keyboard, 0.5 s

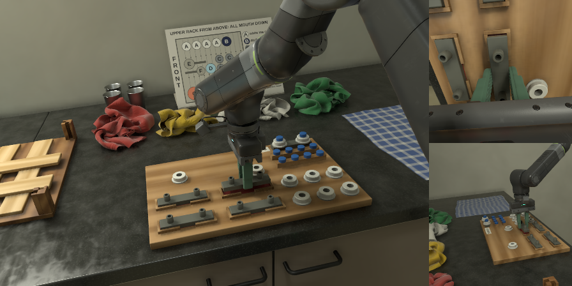R 35 468 679, 0 100 0, -21 0 98, 25. Base. Camera 1375, -4 48 88, 100 8 0

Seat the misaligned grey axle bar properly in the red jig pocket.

> f6 x25
